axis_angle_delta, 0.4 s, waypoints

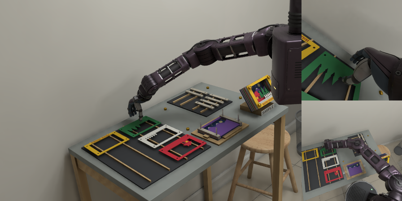R 661 -298 47, 8 5 -100, 71 -71 2, 52, tips 13 7 105, 18 72 106, 3 72 105, -10 72 103, -23 74 92. Base. Camera 365 1225 834, 13 -90 -42, -99 -9 -11

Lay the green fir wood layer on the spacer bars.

position: -0.2 -0.1 -2.7; rotation: 0.02 -0.87 -0.49 0.5; thumb: 0.0 0.0 0.0; index: 0.0 0.1 0.0; middle: 0.0 0.1 0.0; ring: 0.0 -0.1 0.0; little: 0.0 0.1 -0.1
base: 0.0 0.0 0.0
